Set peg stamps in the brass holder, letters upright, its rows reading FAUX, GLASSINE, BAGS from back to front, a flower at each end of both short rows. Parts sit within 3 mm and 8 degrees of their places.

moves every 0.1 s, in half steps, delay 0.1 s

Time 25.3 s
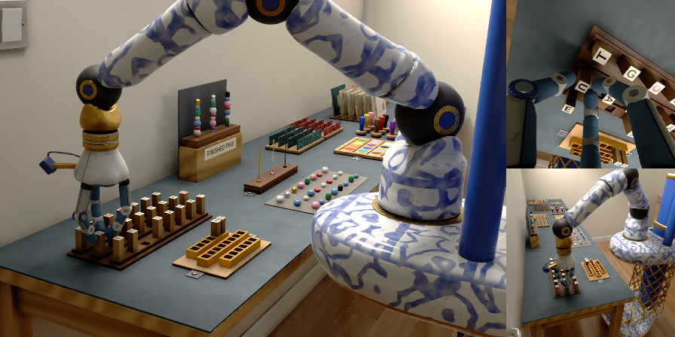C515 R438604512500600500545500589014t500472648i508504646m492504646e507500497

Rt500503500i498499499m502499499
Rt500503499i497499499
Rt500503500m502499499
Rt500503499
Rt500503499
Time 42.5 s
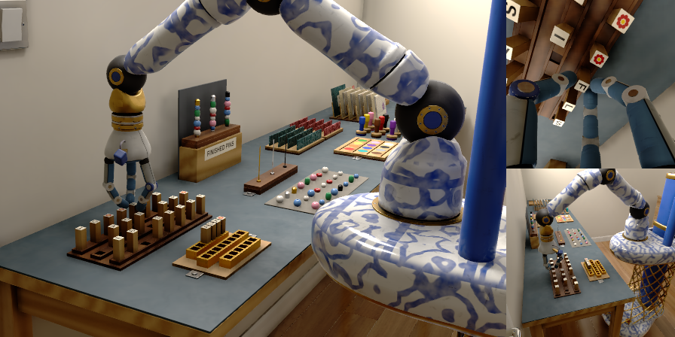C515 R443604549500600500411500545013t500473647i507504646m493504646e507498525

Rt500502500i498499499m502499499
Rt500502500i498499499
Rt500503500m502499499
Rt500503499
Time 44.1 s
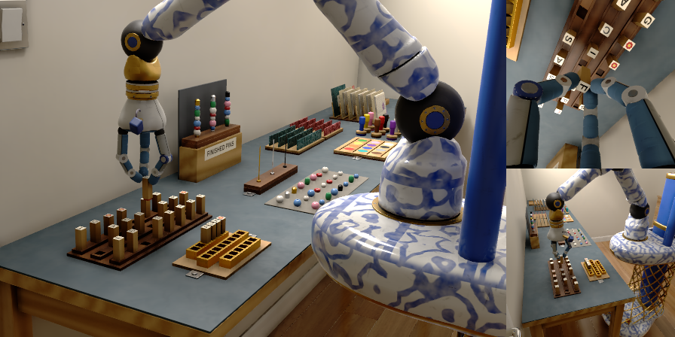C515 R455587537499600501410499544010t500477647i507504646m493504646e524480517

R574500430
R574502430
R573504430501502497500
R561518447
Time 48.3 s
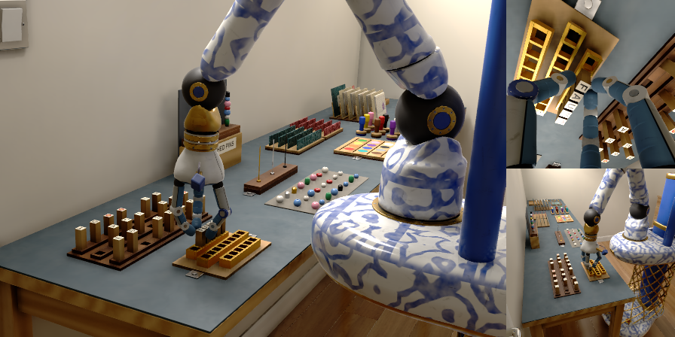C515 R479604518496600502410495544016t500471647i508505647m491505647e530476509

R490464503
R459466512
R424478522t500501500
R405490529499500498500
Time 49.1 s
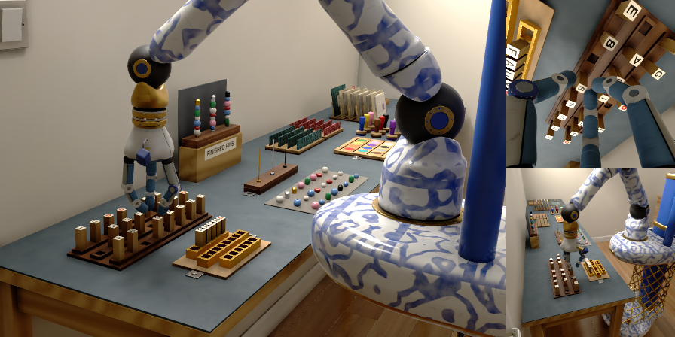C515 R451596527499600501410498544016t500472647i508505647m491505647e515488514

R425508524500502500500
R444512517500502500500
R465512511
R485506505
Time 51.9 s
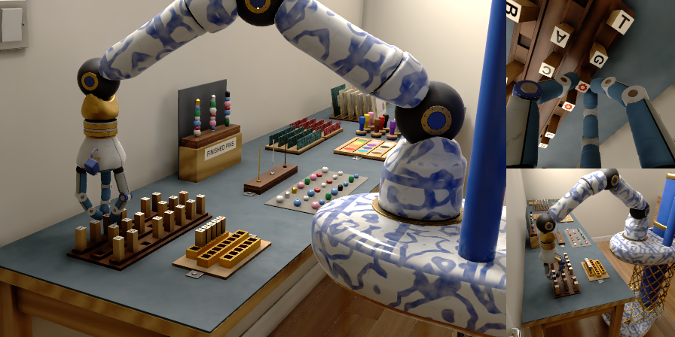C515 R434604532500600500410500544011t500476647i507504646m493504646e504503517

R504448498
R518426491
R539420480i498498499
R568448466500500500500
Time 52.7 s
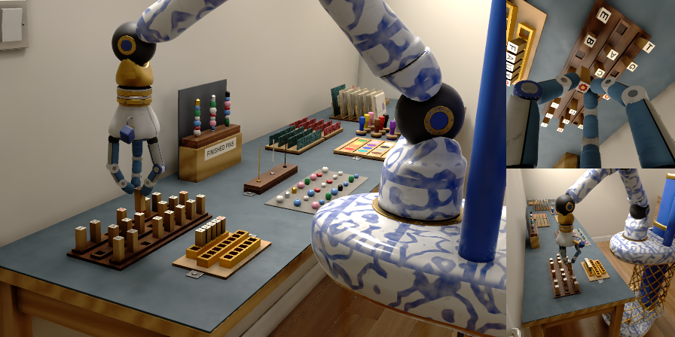C515 R456587521498600500410498544010t500477647i507504646m493504646e527478511

R599506453
R577528471
R547552492
R521554505
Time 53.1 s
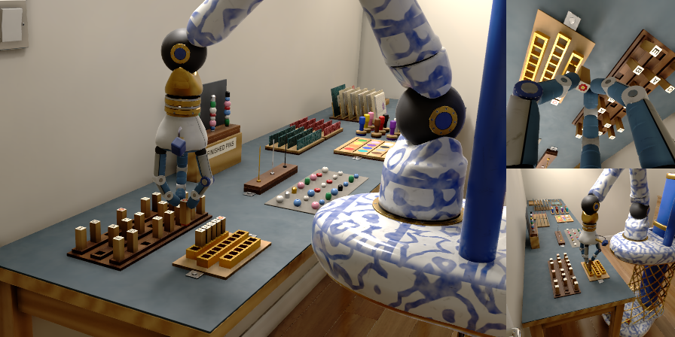C515 R475591512498600501410498544010t500477647i507504646m493504646e535474508

R507540510
R502520508500500500500
hold
hold
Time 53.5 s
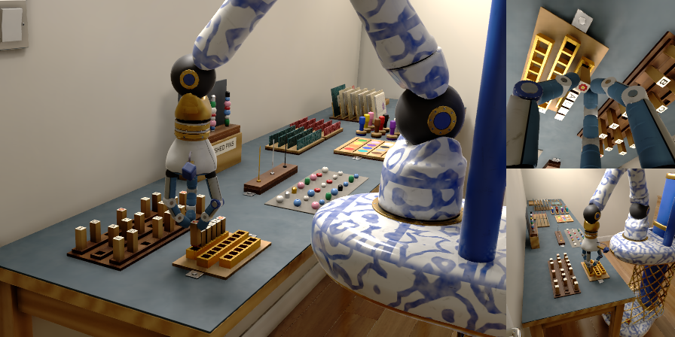C515 R476599514499600501410498544010t500477647i507504646m493504646e532475509

hold
hold
R500502500502498504500
R502504499501498506500
R502504499
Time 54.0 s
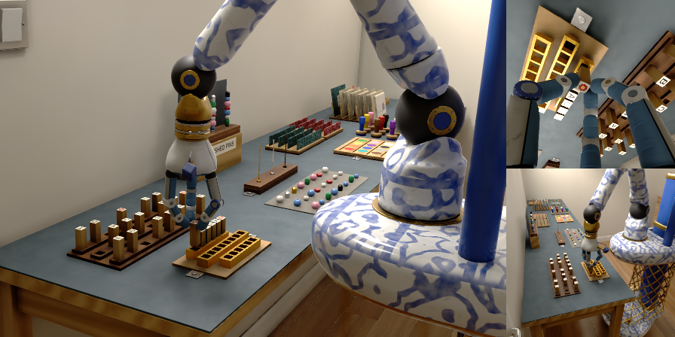C515 R476599514497600502410496543010t500477647i507504646m493504646e532475508

R500504500
R500504500
R500504500
R501506502
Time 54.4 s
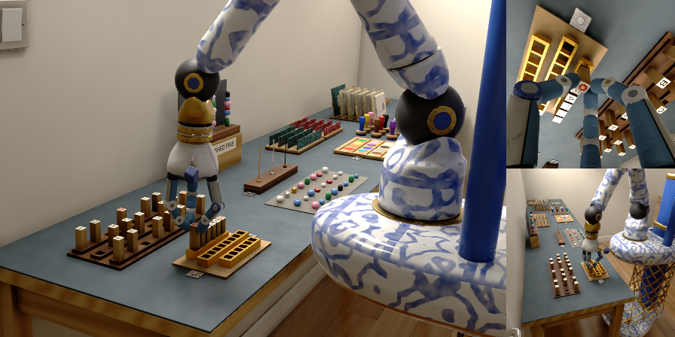C515 R476600514496600502410495543010t500477647i507504646m493504646e532475508

R501508502
R500510500501500502500
R502510499
R502510499501500502500
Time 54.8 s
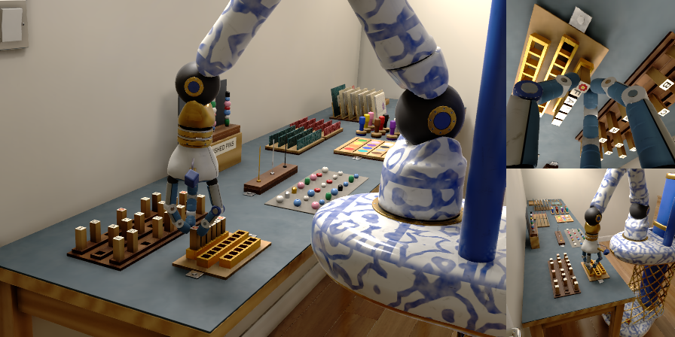C515 R476602514495600502410495543010t500477647i507504646m493504646e530476508

R502510499502500504500
R500506500
R500502500
hold
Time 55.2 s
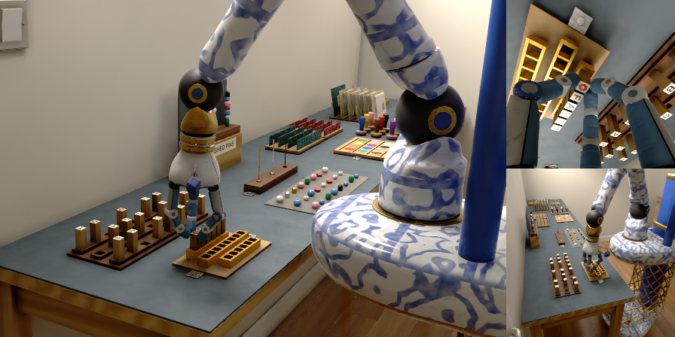C515 R477604514494600503410493543010t500477647i507504646m493504646e530476508

hold
Rt500499500i501501500m499501501
hold
hold
Rt500499500i501500500m499500500
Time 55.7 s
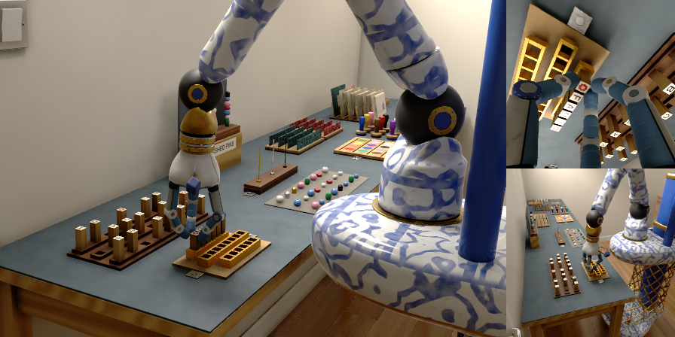C515 R477604514494600503410493543013t500476647i508505646m492505647e530476508

hold
Rt500499500
Rt500499500
Rt500498500
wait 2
Rt500498500
hold
R500496500
R500480500
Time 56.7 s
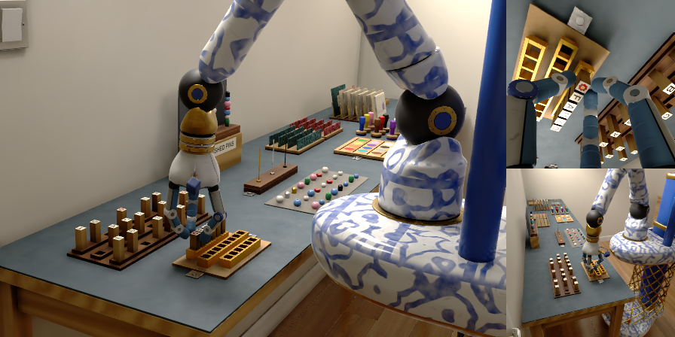C515 R477604514494600503410493543016t500472647i508505646m491505647e530476508

R492466497
R461468488499500498500
R428476480498500496500
R410488476497500495500
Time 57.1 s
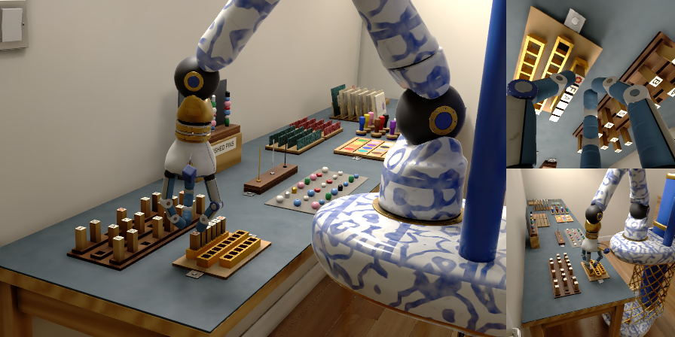C515 R471597512494600502410494543016t500471647i509505646m491505647e529477507

R408498476498502496500e441546480
R415504477498502496500
R428508480498502496500
R448512486
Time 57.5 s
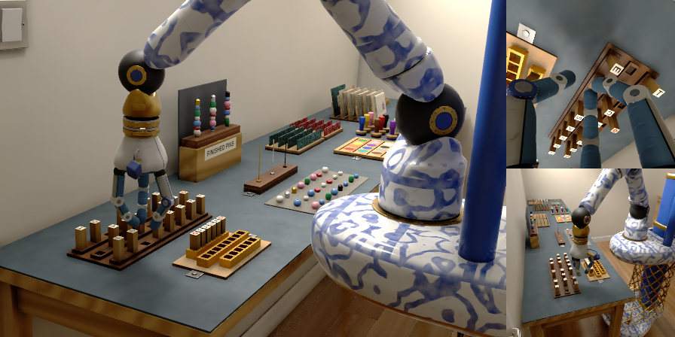C515 R451597507499600501410498544016t500471647i509505646m491505647e517488504

R467512492497500499500
R485506496
hold
R500500500
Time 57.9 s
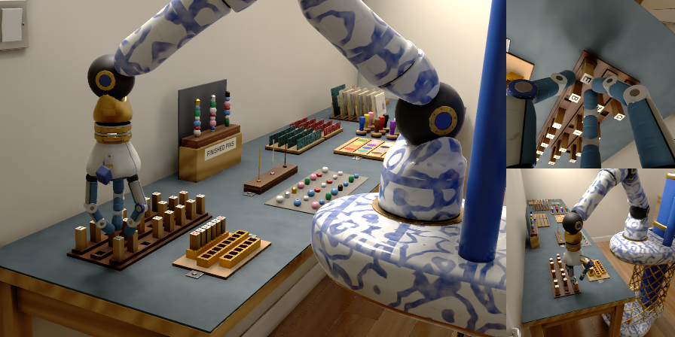C515 R445599506500600500411500545016t500471647i509505646m491505647e513491504

hold
R500502500
R496510502
R493520504
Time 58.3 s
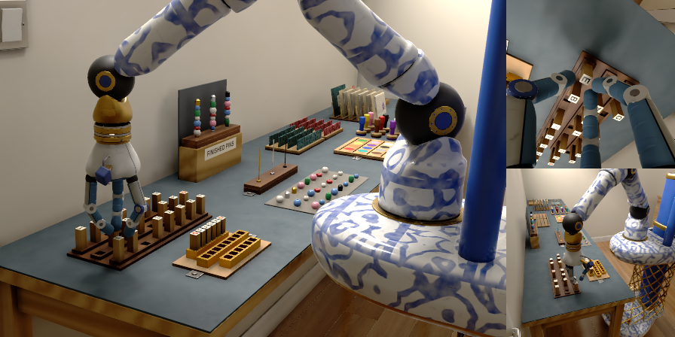C515 R445600506500600500411500545016t500471647i509505646m491505647e512492504

R495522503
R498516501
R500508500
hold
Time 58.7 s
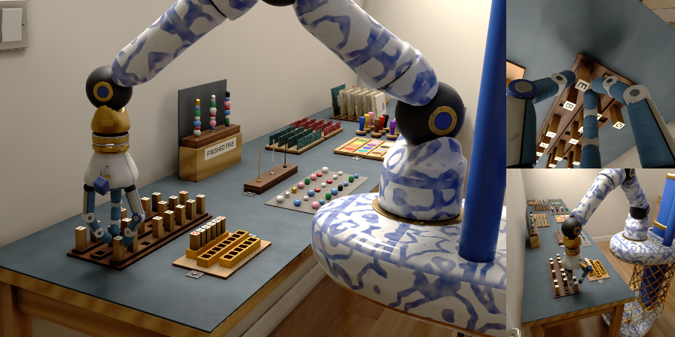C515 R444604506500600500411500545016t500471647i509505646m491505647e511494504

R500500500
hold
Rt500501500i498499499m502499499
hold
Rm502499499
Rt500501500i498499499m502499499
Rt500501500m502499499
Rt500501500m502499499
Rt500501500i498499499
Rt500501500m502499499
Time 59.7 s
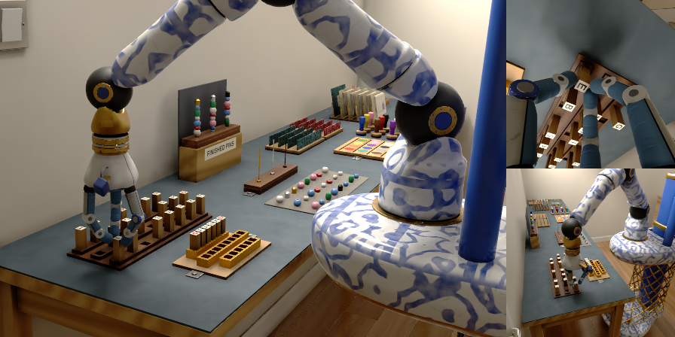C515 R444604506500600500411500545012t500473647i507504645m493504646e511494504

Rt500502500
hold
Rt500502500
Rt500502500
Rt500503499
R500496500
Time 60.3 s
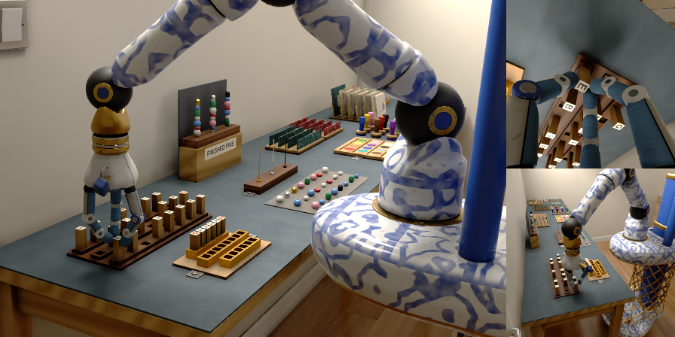C515 R444604506500600500411500545011t500475647i507504645m493504646e511494504

R500476500t500503499
R503452501
R517430507
R535420516m502499499
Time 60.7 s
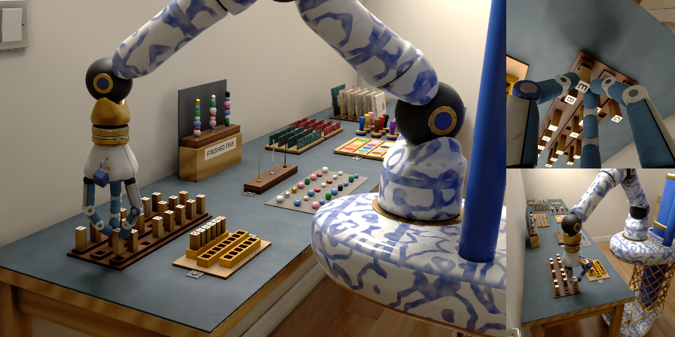C515 R445597506500600500411500545010t500476647i507504645m493504646e515489504

R564444531t500503499
R588478541503498501500
R597496548
R600500549
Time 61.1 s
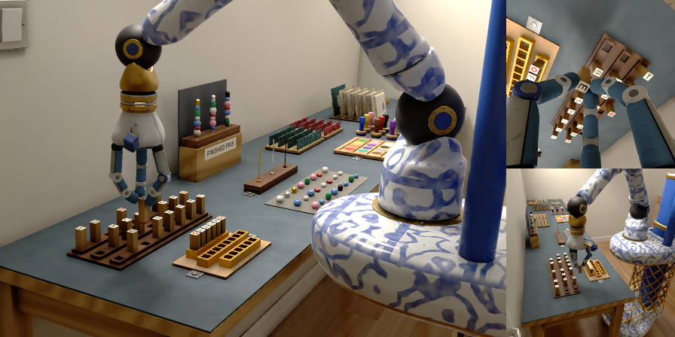C515 R460587513498600501410498544010t500476647i507504645m493504646e530477508

R601500550
R603500549502500499500
R602502548
R596506549
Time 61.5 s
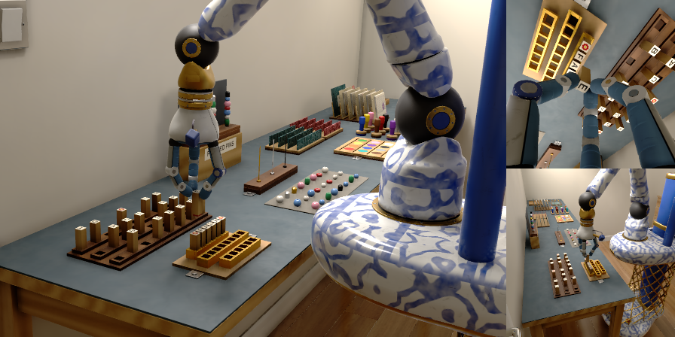C515 R482587524497600501410497544010t500477647i507504645m493504646e545469513

R572528547
R545550540502500499500
R519552529
R504538516
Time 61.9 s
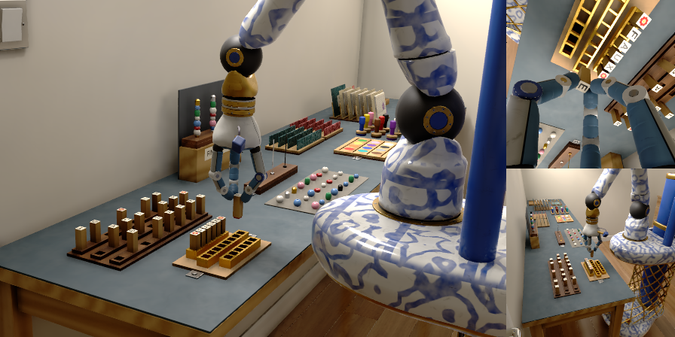C515 R496594533497600501410497544010t500477647i507504645m493504646e545469516

R499520507
hold
hold
hold
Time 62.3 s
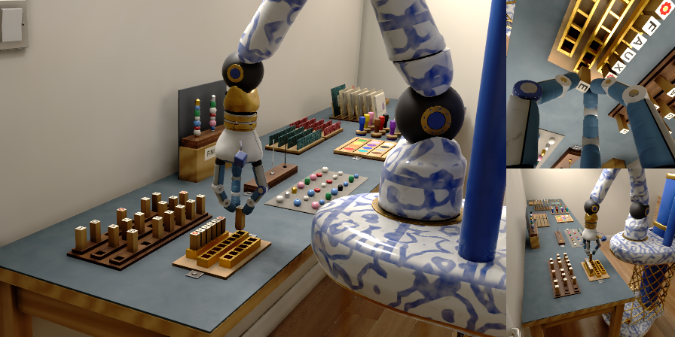C515 R496598534498600502410497544010t500477647i507504645m493504646e542470517

R502504499497500499500
R502508499
R503506501
R502504499
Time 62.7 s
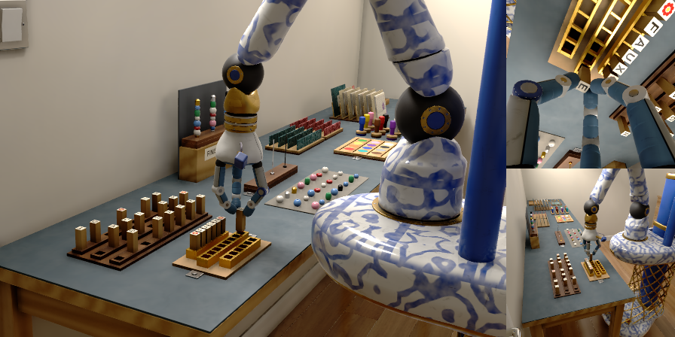C515 R496599534498600501410498544010t500477647i507504645m493504646e541470517

R500502500
R500504500
R500506500
R500506500
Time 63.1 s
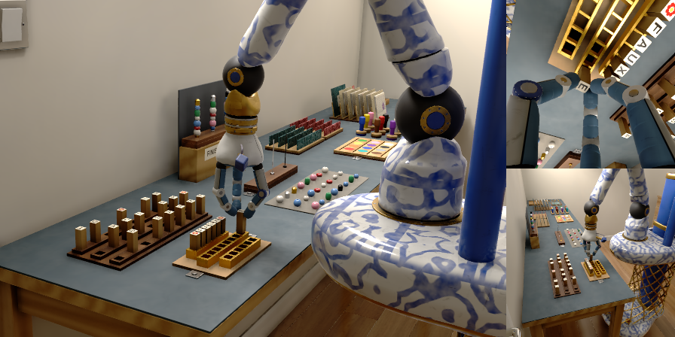C515 R496600534498600501410498544010t500477647i507504645m493504646e541471517

R500508500
R500512500501500502500
R502512499
R502510499501500502500
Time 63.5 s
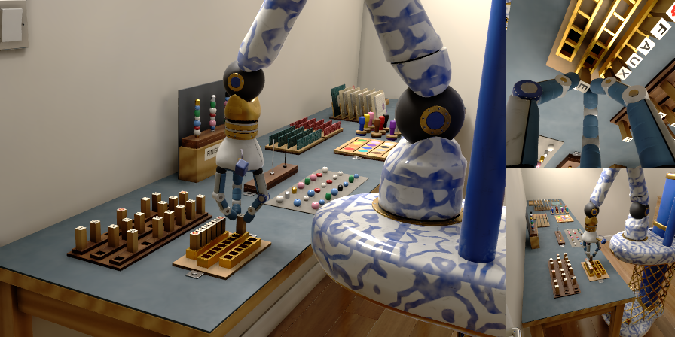C515 R496603534497600501410497544010t500477647i507504645m493504646e539471518

R501506502501500502500
hold
hold
hold
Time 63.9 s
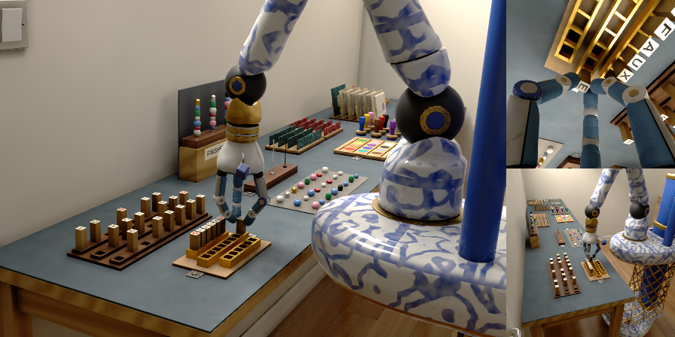C515 R497604534497600501410496544010t500477647i507504645m493504646e538472518

Rt500499500i501501501m498501501
hold
Rt500499500
Rt500499500i501500501
hold
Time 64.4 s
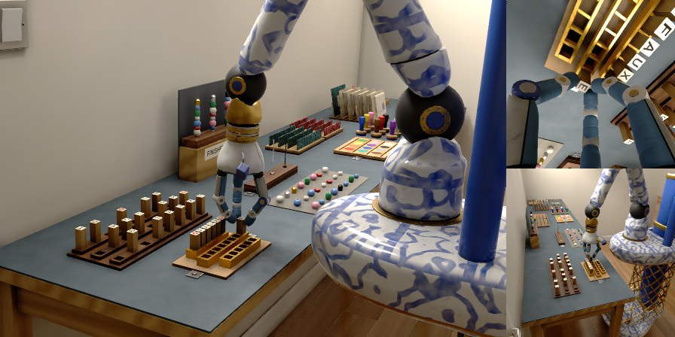C515 R497604534497600501410496544014t500475647i509505647m492505647e538472518

Rt500499500
Rt500499500
Rt500498500
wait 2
Rt500499500
hold
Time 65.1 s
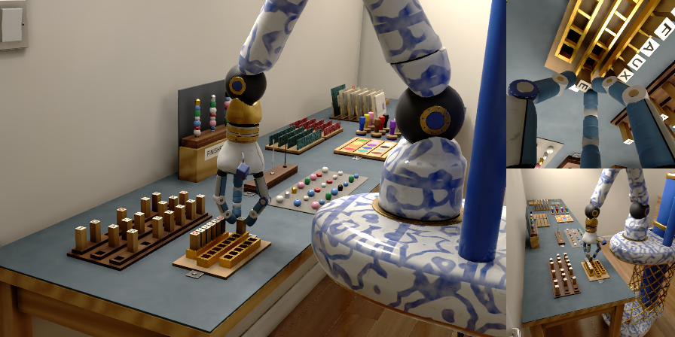C515 R497604534497600501410496544015t500473647i509505647m492505647e538472518

R500496500
R498478501
R494462505500502500500
R485466514498514501500
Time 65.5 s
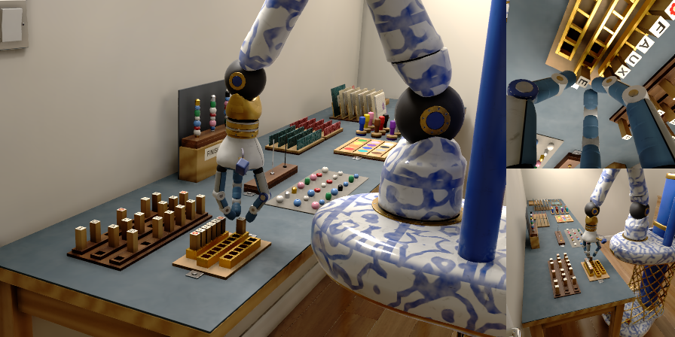C515 R496599535497600501410496544016t500472647i509505647m492505647e542470517

R474480524498528501500
R470492530497546499500
R470498530497562499500
R470500530499570498500
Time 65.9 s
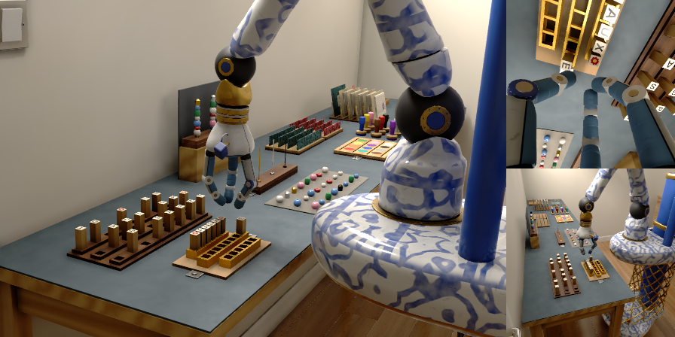C515 R490597541497600501430497572016t500472647i509505647m492505647e539471518

R469500531499572498500
R469500531497572499500
R470500530497572499500e466520490
R470500530500572500500
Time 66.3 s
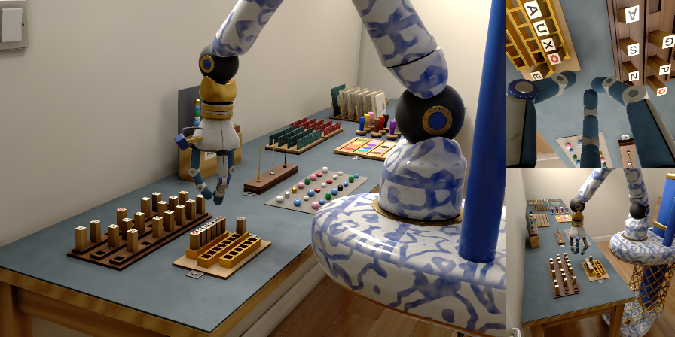C515 R483597548499600500479500598016t500472647i509505647m492505647e531476517

R468502529500570500500
R469504531499570498500
R470506530499566498500
R475510526500550500500
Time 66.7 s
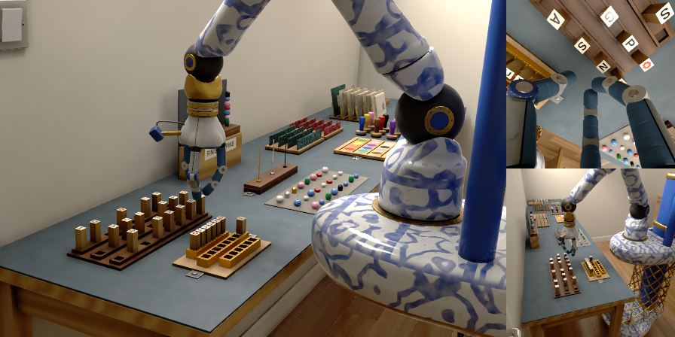C515 R476597555500600500531500595016t500472647i509505647m492505647e523481515

R479512521500532500500
R488508512501514502500
hold
R500498500500500500500
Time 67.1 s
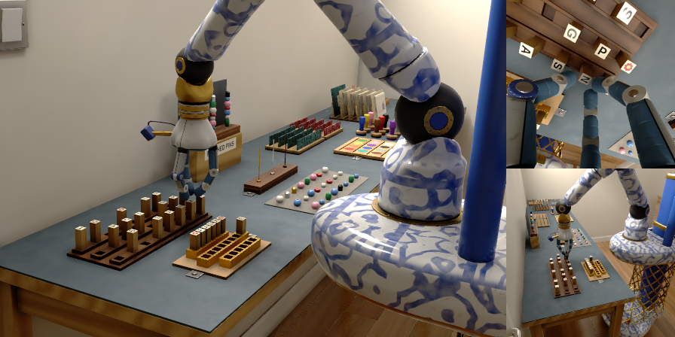C515 R474599557500600500545500589016t500472647i509505647m492505647e520484516

hold
hold
R502510504
R503522505
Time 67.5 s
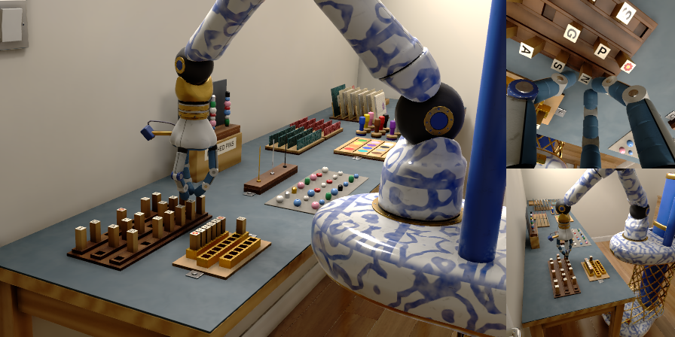C515 R474600558500600500545500589016t500472647i509505647m492505647e519485516

R502524504
R500518500
R499510498
hold
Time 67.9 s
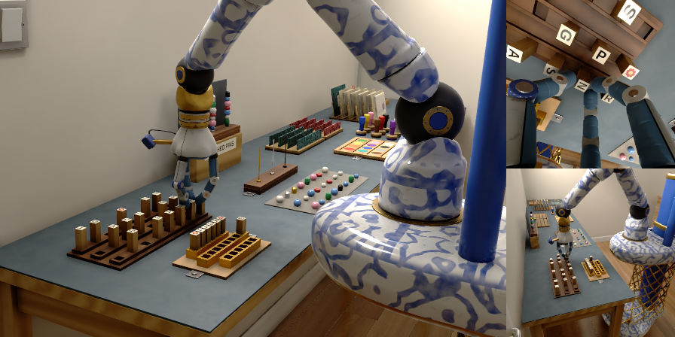C515 R474604558500600500545500589016t500472647i509505647m492505647e517486517

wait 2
Rt500501501i498499499m502499499
hold
Rt500502500i498499499
Rt500503499i498499499m502499499
Rt500503499
Ri498499499m502499499
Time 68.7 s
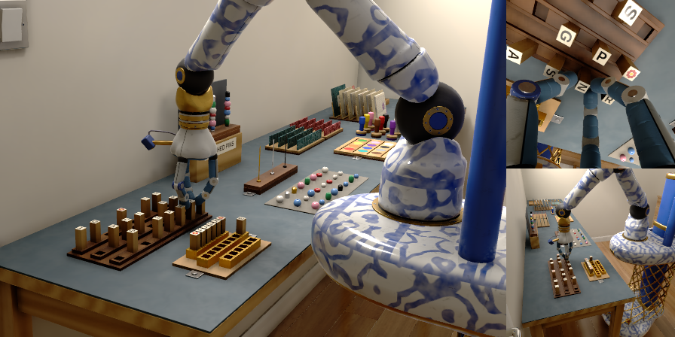C515 R474604558500600500545500589012t500475647i507504646m493504646e517486517

Rt500502500
Rm502499499
Rt500503500i498499499
Rt500503499
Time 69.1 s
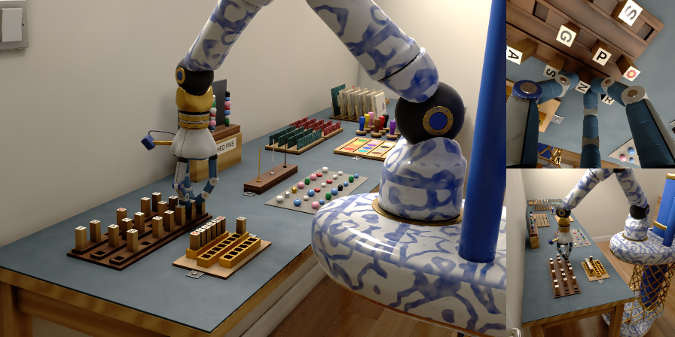C515 R474604558500600500545500589011t500476647i507504646m493504646e517486517

hold
hold
R501478502500498500500
R500454500500496500500
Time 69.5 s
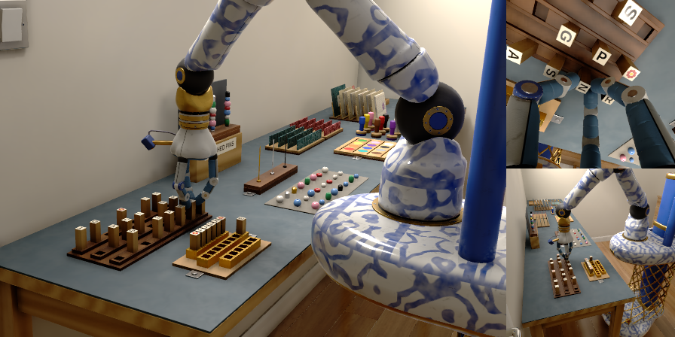C515 R474604558500600500545500589010t500477647i507504646m493504646e518485517

R501440497500482500500
R504440494501466502500
R513448480501448502500
R523460466500434500500
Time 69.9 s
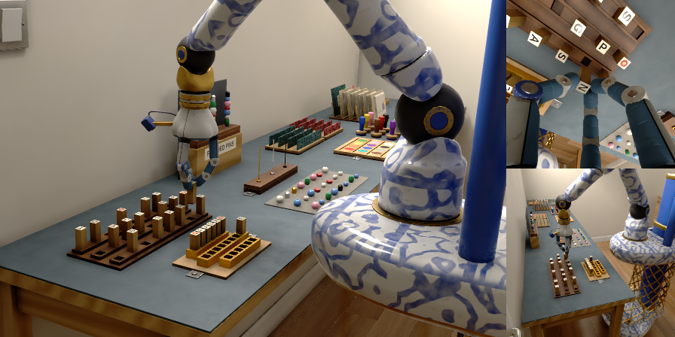C515 R474591557499600500527500596010t500477647i507504646m493504646e527478516

R529480454502430499500
R534494447502430499500
R535498445500428500500
R535498445500428500500
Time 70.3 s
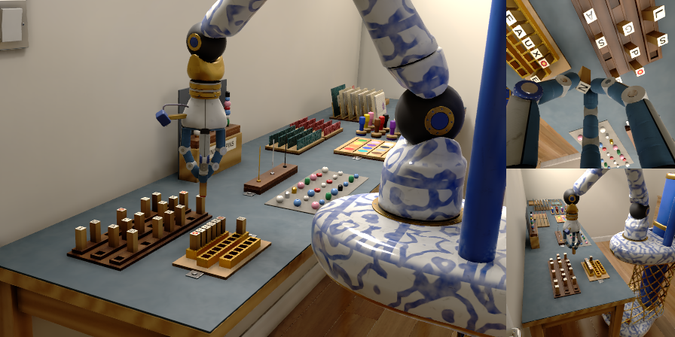C515 R481587546499600501474499596010t500477647i507504646m493504646e537472515

R537500444502428499500
R537500444502430499500
R540502445500432500500
R539508447500438500500
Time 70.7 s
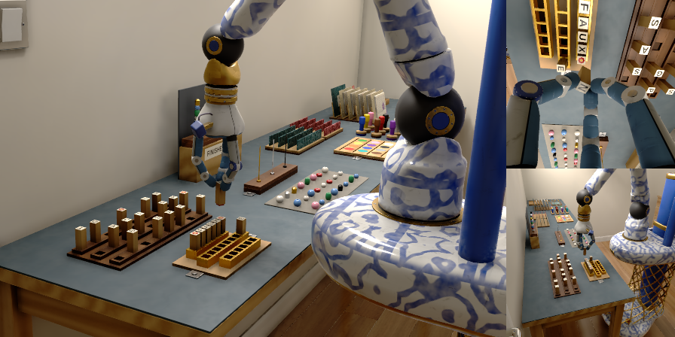C515 R489587534498600501427497568010t500477647i507504646m493504646e547468514

R527528469500456500500
R516546492500476500500
R506548508499490498500
R501538511
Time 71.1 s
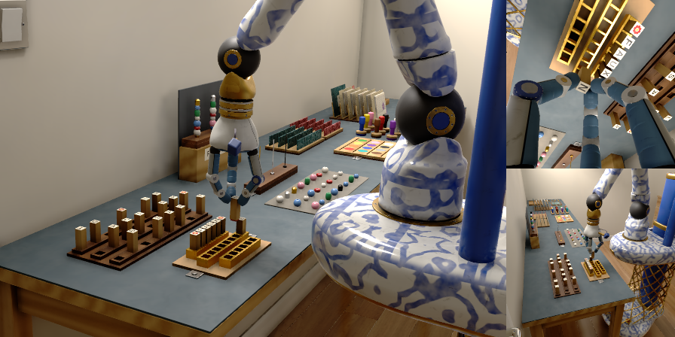C515 R494595529498600501410497544010t500477647i507504646m493504646e544469514

R499520507500500500500
hold
hold
hold
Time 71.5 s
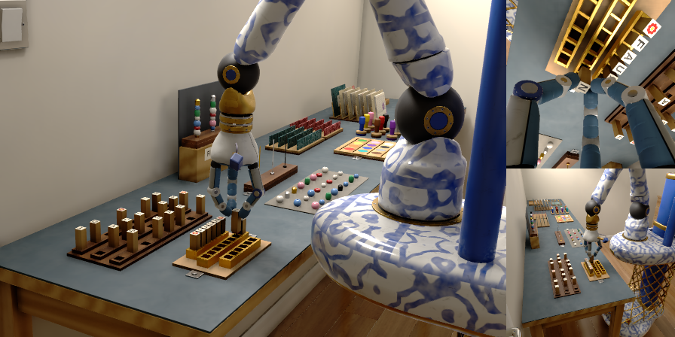C515 R494598530498600501410498544010t500477647i507504646m493504646e542470514

R501506502499500498500
R501510502
R498508501499498498500
R500504500
